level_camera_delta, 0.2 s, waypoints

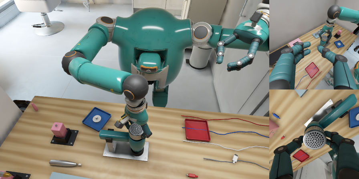R -1 583 326, 1 100 -1, -69 1 72, 49, tips 0 -33 145, 12 33 146, -12 33 146. L 271 336 414, -64 54 -55, -65 1 76, 19, tips 0 18 145, 12 -17 147, -12 -17 147. Base. Camera 770, -1 74 67, 100 2 0

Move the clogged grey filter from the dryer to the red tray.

R500490500500501500486t500533488i500474492m500473492 L493504499500500500501t500500500i500500500m500500500 B500500500
